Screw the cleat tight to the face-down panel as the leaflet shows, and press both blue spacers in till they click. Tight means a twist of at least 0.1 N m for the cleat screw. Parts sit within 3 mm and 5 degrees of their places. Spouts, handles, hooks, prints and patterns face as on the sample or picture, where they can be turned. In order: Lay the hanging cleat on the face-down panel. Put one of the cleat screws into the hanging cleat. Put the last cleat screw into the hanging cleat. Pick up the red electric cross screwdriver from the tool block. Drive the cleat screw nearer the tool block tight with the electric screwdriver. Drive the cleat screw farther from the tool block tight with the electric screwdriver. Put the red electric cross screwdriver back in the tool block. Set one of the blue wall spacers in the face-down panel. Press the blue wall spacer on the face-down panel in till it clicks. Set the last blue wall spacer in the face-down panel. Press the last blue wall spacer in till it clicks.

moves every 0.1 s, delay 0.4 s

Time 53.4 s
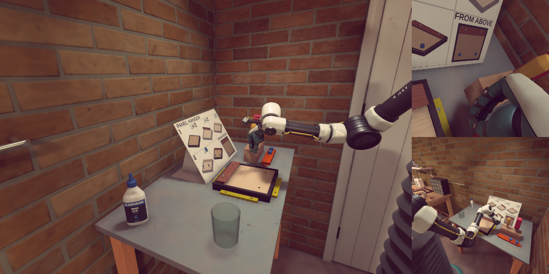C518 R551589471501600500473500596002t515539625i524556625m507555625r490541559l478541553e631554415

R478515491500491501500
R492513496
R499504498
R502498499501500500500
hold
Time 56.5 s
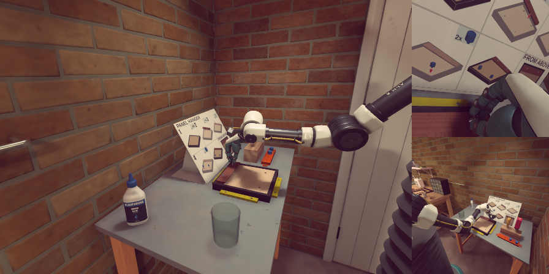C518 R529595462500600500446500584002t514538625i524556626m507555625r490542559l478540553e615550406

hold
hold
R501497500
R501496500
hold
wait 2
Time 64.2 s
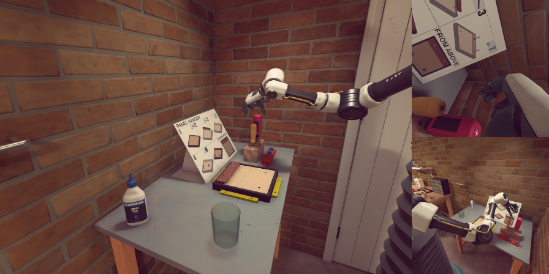C518 R564550508527582551412500547096t515491624i522604625m504601627r486588624l473576609e642533442

R508516509500498500500t500514501m500488500r500489499l501493503
R511523514500498500500t500506500i500495500m500494500r500496500l500497501
R511526515500498500500t500505500i500499500m500494500r500496500l500498501
R509523514i500498500m500498500
R508519511t500508500i500495500m500497500
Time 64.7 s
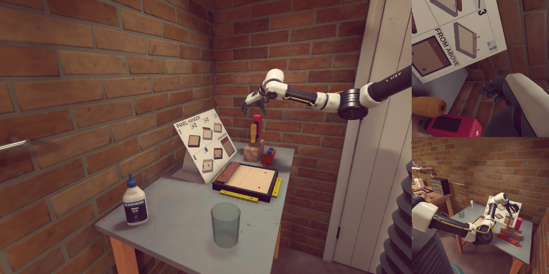C518 R564552509527582551412500547084t515496624i521593625m504598625r487596622l472595607e644533442

R506515509t500501500i499500500l501499501
R505513507i500502500
R503507504
Rl500501500
R501499499
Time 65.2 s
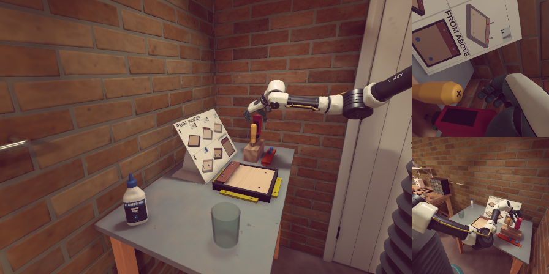C518 R569564516526582551411500545068t515506624i521588625m504591625r488591621l472593608e647533442

hold
hold
Rt500512500i500487500m500488500r500488500l500486501
hold
Rt500511500i500488500m500488500r500488500l500488500
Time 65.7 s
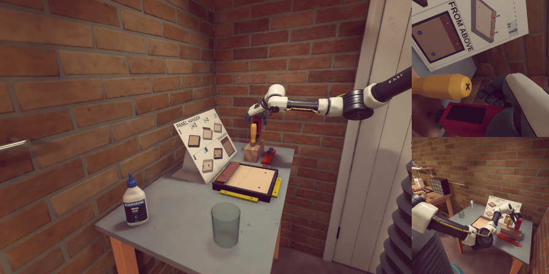C518 R569567518525582552410500545071t515504624i521590625m504590625r488591621l473592608e647534442

Rt500510500i500488500m500488500r500488500l500490500
Rt500509500i500488500m500488500r500488500l500489500
Rt500509500i500495500m500489500r500489500l500496500
Rt500502499i500500499m500502499r500499500l500499500
Rt500508498i500499499m500503499r500499500
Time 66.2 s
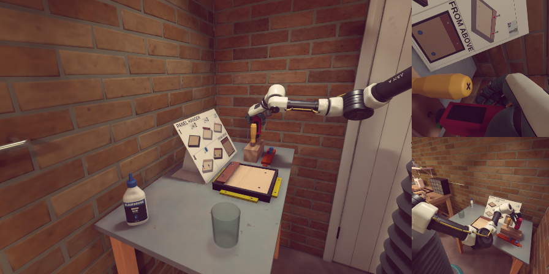C518 R570567518526582551410500545046t515516625i521576625m504577625r488577622l473577609e647534442

Rt500513497i500496499m500502499
Rm500498500
Rt500512498i500493499m500496500
hold
Rl500499500
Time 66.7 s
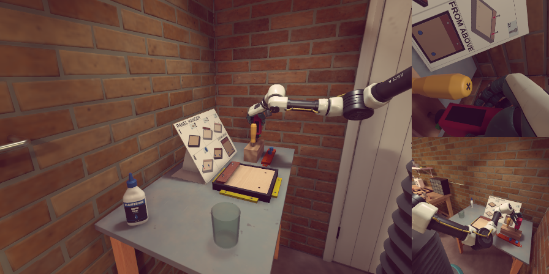C518 R570567518526582551410500545039t515518624i521572625m504573625r487571622l473570609e647534442

hold
Rr501497499
R500496499
R500487498
R500476499
R501466499t498512498r500498499
R501461498
R501464497
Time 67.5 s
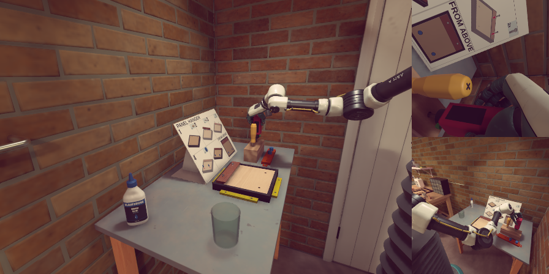C518 R569567518526582551411500545038t516519624i522572626m504571626r488570622l472570610e647533442

R500470498
R500482499
hold
R501497498
Rt497512498i499493499m500497499r500499500
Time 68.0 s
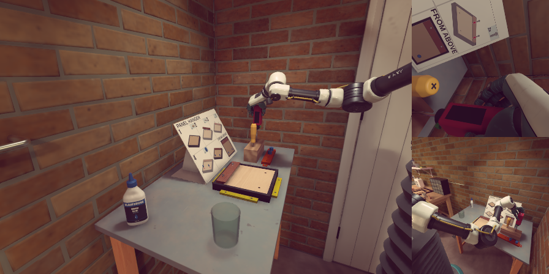C518 R570552518526582551410500545038t516519624i522572626m504571626r488570622l472570610e649526447

hold
R496493499500500501500t498523495i499488497m500494498r500497499l500499500
R488485502501500503500t501537487i499480494m501491496r500495498l500498500
R475483501503501506500t503544483i499476493m501488496r500494498l500497499
R459487495504503508500t503545482i499475492m501487496
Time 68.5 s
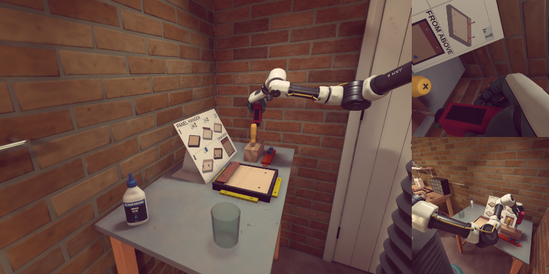C518 R569550518525582551410500545038t515519624i521571626m504571625r488571622l472570610e649526447

R450495481504506506500t502544482l501497500
R451498466504508503500r501495499
R459499453504509501500
R467499447504508500500
R473499445502505499500
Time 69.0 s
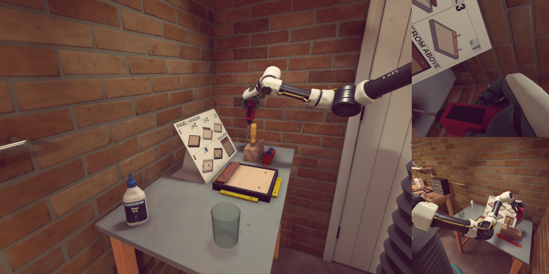C518 R555546517520582553413490548035t516520624i520571626m504571625r487570621l472569609e630532439

R476499444500502498500
R477499443498499497500
R478500443497496496500
R478500443497493496500
R479501444496491496500
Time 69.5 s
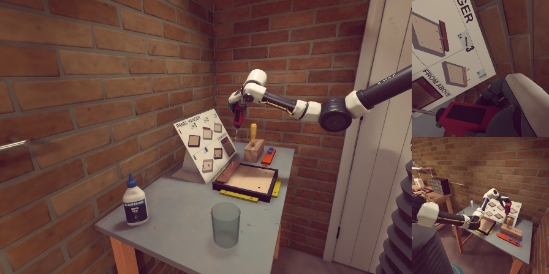C518 R538547491526580554419489557035t516520624i520571626m504571625r488570621l472568610e612539419

R484506454496492496500
R491514471497495497500t500544482i501474491m500487495
R497515486499497499500
R500508495
hold
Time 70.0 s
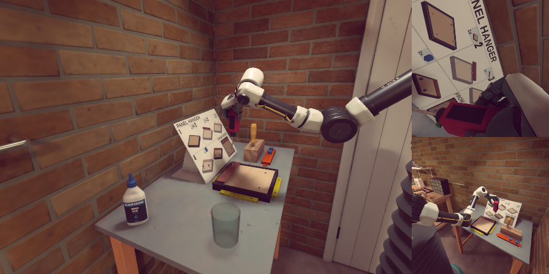C518 R528549464526581552412497548035t516520624i520571626m504571625r488570621l472568610e604543402

R501497499
hold
hold
hold
R501496499
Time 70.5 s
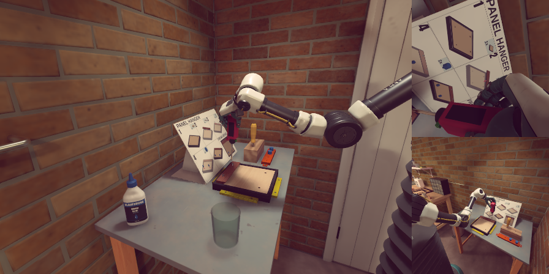C518 R527554461525582552411499546035t516520624i522571625m504570625r488570621l473569610e605545400

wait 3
R501499498500500499500
R500502498499500497500
R500504498499500497500
R500504499499500498500
R501504499
R501504499
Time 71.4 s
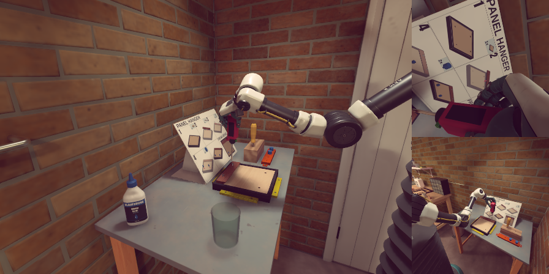C518 R527555461527581551411500546035t516520624i522571625m504570625r488570621l473569610e604545400

R501503498
R501502498
R501503498
R501502499500500499500
R501502499
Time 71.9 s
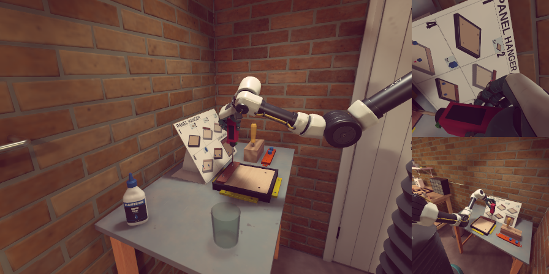C518 R527557461528581551411502546035t515520624i522571625m504570625r488570621l473569610e604545400

Rt501544482i498476492
hold
hold
R502502498
R502503498
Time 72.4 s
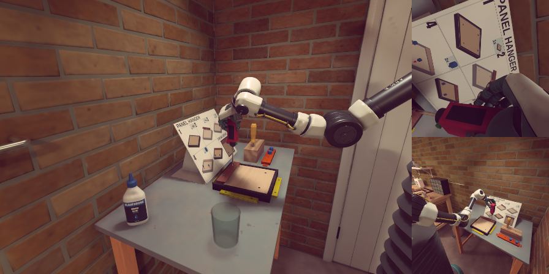C518 R527558461528581551411502546035t515520624i522570625m504570625r488570621l473569610e604544400

hold
hold
hold
hold
hold
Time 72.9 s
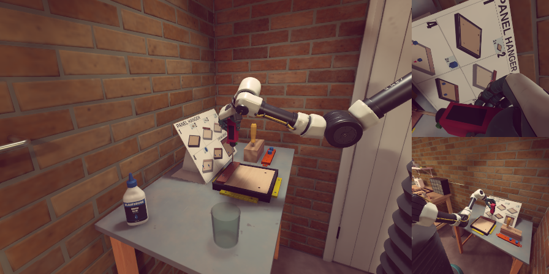C518 R527558461528581551411502546035t514520624i521570625m504570625r488570621l472569610e604545400

hold
hold
hold
hold
hold
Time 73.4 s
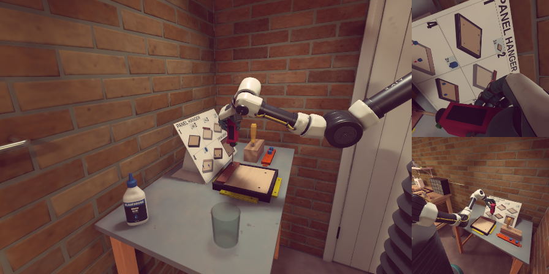C518 R527558461528581551411502546035t514520624i521570625m504570625r488570621l472569610e604545400

R501503499
hold
R502503498
R502503498
hold
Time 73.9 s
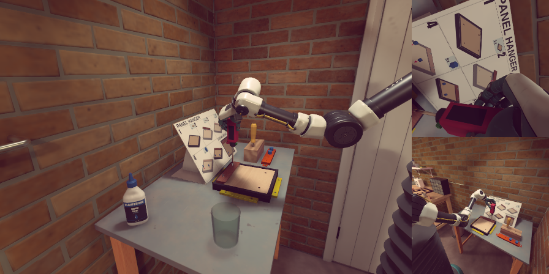C518 R527558461528581551411502546035t514520624i521570625m504570625r488570621l472569610e604545400

hold
hold
hold
hold
hold
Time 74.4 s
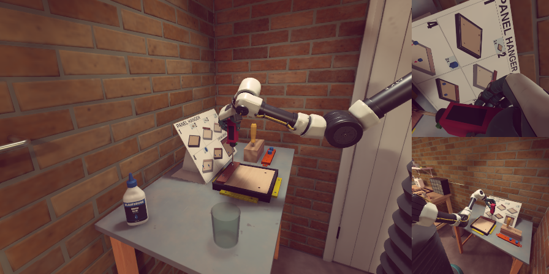C518 R527558461528581551411502546035t514520624i521570625m504570625r488570621l472569610e604545400

hold
hold
R502503498
hold
hold
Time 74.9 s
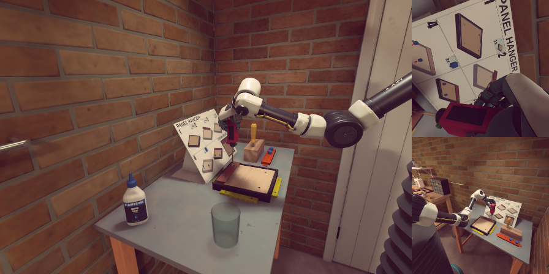C518 R527558461528581551411502546035t514520624i521570625m504570625r488570621l472569610e604545400

Rt503544482
hold
hold
hold
hold
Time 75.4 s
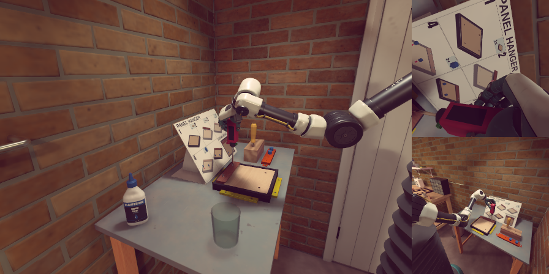C518 R527558461528581551411502546035t514520624i521570625m504570625r488570621l472569610e604545399

hold
hold
R502503499
hold
hold
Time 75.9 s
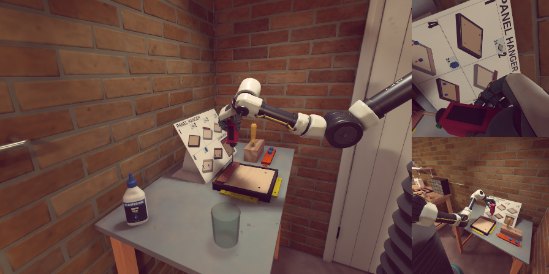C518 R527558461528581551411502546035t514520624i521570625m504570625r488570621l472569610e604545399

hold
hold
hold
R501503498
hold
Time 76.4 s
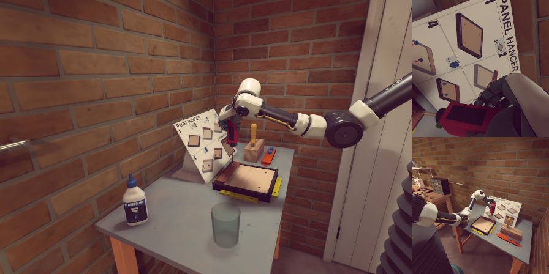C518 R527559461528581551411502546035t514520624i521570625m504570625r488570621l472569610e604545400

hold
hold
hold
hold
hold
